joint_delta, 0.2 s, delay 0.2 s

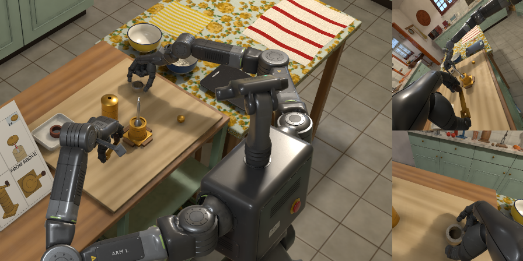R joints 87 50 -84 71 95 -42 25, 660 -275 39, 0 47 -88, 100 0 0, 37, tips 15 11 124, 15 83 126, 6 43 74, -10 40 66, -21 39 60. L joints 90 60 -52 117 113 -71 -13, 403 137 240, 6 -20 -98, -29 93 -21, 68, tips 15 -6 124, 24 -93 126, 6 -85 125, -10 -43 56, -22 -42 51. Torso joints 196. Base. Camera -418 1008 1571, 37 -58 -72, -78 -61 9

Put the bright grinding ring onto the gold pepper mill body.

R494498500497498507499499t500501500i500500500m500500500r500500499l500500500 L500500500500500500500485t501485500i497513501m501504500r500500500l501501500 B500500500
